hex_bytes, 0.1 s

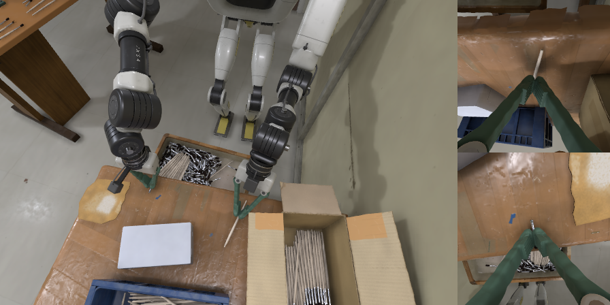R -233 715 260, -2 100 -8, -98 0 20, 0. L 49 703 166, -26 82 -50, 89 0 -45, 0. Camera 739, 2 89 46, 100 -2 0

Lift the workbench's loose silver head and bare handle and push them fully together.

8077FB8258008007FFFFF7DB8128317FF8007FFFEA
